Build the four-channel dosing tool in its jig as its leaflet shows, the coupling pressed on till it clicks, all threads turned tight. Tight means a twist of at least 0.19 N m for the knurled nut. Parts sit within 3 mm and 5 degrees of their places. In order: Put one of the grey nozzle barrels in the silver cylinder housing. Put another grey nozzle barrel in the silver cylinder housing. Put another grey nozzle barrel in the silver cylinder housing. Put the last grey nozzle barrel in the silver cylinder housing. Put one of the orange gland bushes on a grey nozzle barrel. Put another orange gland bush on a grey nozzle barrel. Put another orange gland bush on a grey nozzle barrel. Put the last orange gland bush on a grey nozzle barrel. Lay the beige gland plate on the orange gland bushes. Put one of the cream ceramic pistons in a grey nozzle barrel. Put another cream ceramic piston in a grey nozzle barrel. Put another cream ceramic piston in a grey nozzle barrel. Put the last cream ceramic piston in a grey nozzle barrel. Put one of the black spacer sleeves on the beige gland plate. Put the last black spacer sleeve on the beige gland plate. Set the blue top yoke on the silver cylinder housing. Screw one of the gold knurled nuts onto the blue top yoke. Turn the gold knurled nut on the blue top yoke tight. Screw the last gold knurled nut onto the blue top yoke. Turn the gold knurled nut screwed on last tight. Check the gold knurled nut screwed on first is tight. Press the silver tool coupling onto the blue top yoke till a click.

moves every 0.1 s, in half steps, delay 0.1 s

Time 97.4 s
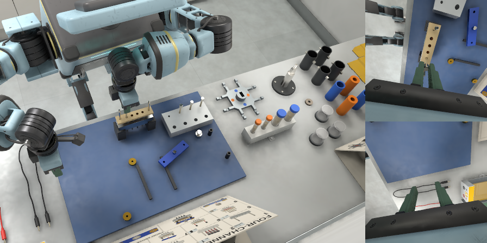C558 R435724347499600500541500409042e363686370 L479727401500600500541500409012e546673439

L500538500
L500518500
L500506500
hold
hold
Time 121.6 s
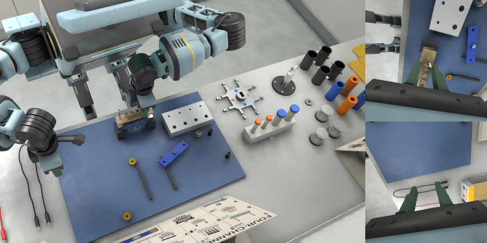C558 R435724347499600500541500409042e363686370 L492736407500600501542501409028e558674446

L542482515
L567494526
L586510534e565512566
L593520533499500502500
L594524527
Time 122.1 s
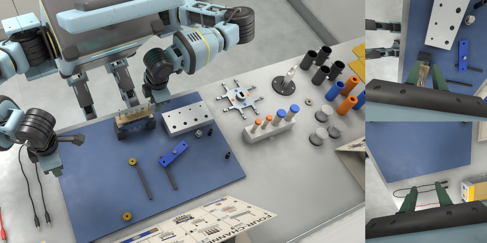C558 R435724347499600500541500409042e363686370 L505734412499600500542501409028e568675456

L595526516
L597526501
L595528487e530526545
L593528474e520522531
L589526463e512522515
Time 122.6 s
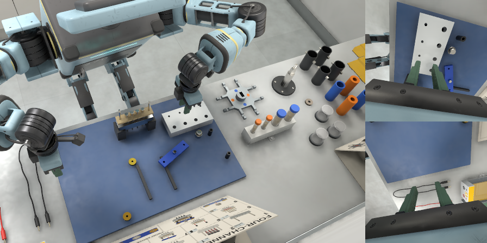C558 R435724347499600500541500409042e363686370 L531741415498600500541500409028e582684473

L586528457
L580530456
L564532464
L540532476
L518524487
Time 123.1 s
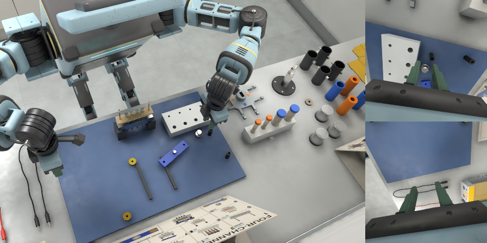C558 R435724347499600500541500409042e363686370 L552749404498600500541500409028e584690474

L505512496498500499500
hold
hold
L500512500
L499524502
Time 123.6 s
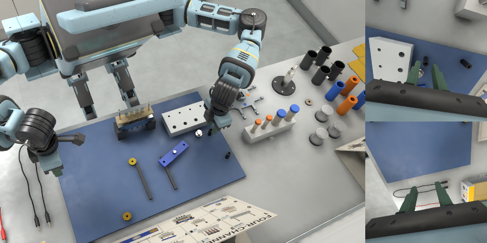C558 R435724347499600500541500409042e363686370 L555752402499600499541499409028e584692474

L499528502
L499524502
L500516500
hold
hold
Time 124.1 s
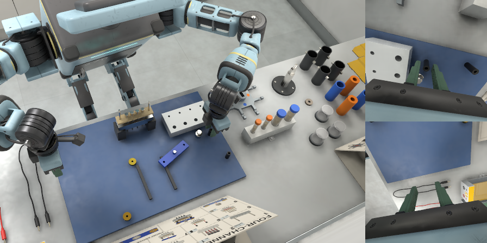C558 R435724347499600500541500409042e363686370 L554758402499600499541499409028e585695474

hold
L500500500501500498482
hold
L500500500500500500500
hold
hold
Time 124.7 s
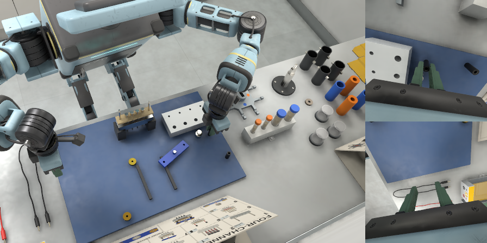C558 R435724347499600500541500409042e363686370 L554758402499600499541499409014e584695473

hold
L497488501
L493468501e497482501
L478448500e493470496
L456434497e487464486
L434432497e478460473
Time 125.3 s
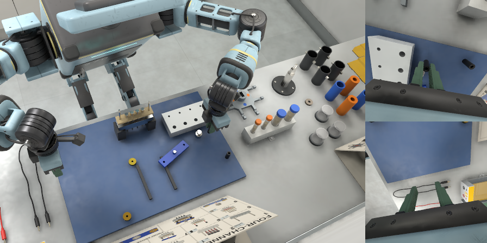C558 R435724347499600500541500409042e363686370 L552752402499600499541499409014e584691473

L417436495
L411446494
L408452494
L405454495
L405456495e455462456
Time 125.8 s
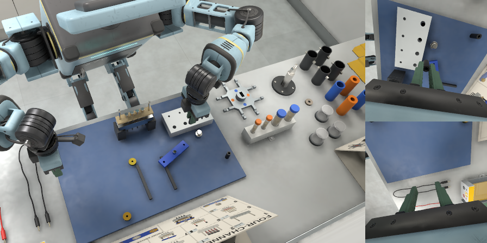C558 R435724347499600500541500409042e363686370 L531736402500600499541500409014e577682464

L406456494e449460455
L406456494e446464456
L405456495e444466457
L405456495e440466459
L405456495e435468461
